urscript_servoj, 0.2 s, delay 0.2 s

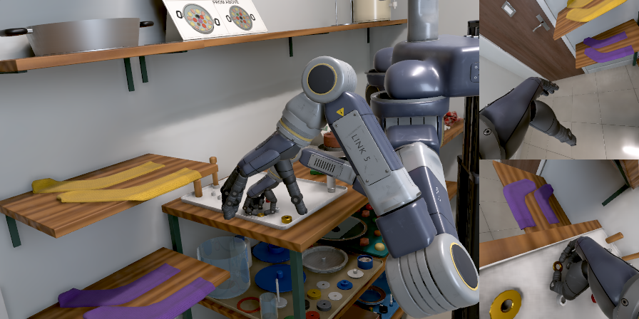R joints 56 9 -46 105 16 -75 -14, 470 -250 0, 0 0 -100, 99 12 0, 9, tips 18 30 106, 18 63 108, 7 43 68, -10 40 61, -21 39 55. L joints -93 -66 145 127 82 -114 20, 322 352 282, 0 0 -100, -100 0 0, 96, tips 15 12 123, 21 -106 124, 4 -106 125, -13 -107 122, -28 -104 102. Torso joints 556. Base. Camera 177 1030 567, 25 -93 -27, -97 -23 -9
servoj([0.9718, 0.1655, -0.8030, 1.8340, 0.2837, -1.3162, -0.2412]) # right
rq_move(232) # right
set_thumb([0.018, 0.030, 0.106]) # right
set_index([0.018, 0.063, 0.108]) # right
set_middle([0.007, 0.043, 0.068]) # right
set_ring([-0.010, 0.040, 0.061]) # right
set_little([-0.021, 0.039, 0.055]) # right
servoj([-1.6166, -1.1590, 2.5224, 2.2198, 1.4293, -1.9813, 0.3525]) # left
rq_move(0) # left
set_thumb([0.015, 0.012, 0.123]) # left
set_index([0.021, -0.106, 0.124]) # left
set_middle([0.004, -0.106, 0.125]) # left
set_ring([-0.013, -0.107, 0.122]) # left
set_little([-0.028, -0.104, 0.102]) # left
set_torso([0.556])
set_base([0.000, 0.000, 0.0000])

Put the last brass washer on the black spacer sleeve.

servoj([0.9759, 0.1946, -0.7852, 1.8706, 0.3097, -1.3788, -0.2274]) # right
rq_move(255) # right
set_thumb([0.017, 0.032, 0.105]) # right
set_index([0.019, 0.058, 0.106]) # right
set_middle([0.007, 0.043, 0.065]) # right
set_ring([-0.010, 0.041, 0.059]) # right
set_little([-0.021, 0.040, 0.053]) # right
servoj([-1.6162, -1.1595, 2.5237, 2.2202, 1.4308, -1.9818, 0.3530]) # left
set_base([0.000, 0.000, -0.0001])
